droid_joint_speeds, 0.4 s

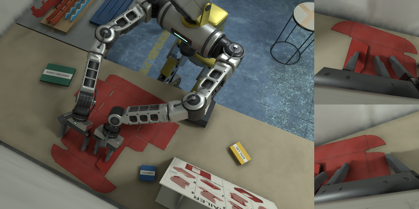R joints 95 6 -112 42 -96 41 -143, 735 -65 19, 68 12 -72, 19 -98 1, 109. L joints 94 10 -102 57 -116 61 -110, 691 77 28, 64 6 -77, 20 -98 8, 46. Torso joints 226. Base. Camera 696 413 990, -31 -30 -90, -68 73 -1

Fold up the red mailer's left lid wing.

[0.04, 0.01, 0.01, 0.03, 0.01, 0.03, 0.00, 0.00, 0.21, -0.01, 0.14, -0.24, 0.35, 0.32, -0.51, 0.11, 0.000, 0.000, 0.000, 0.000]
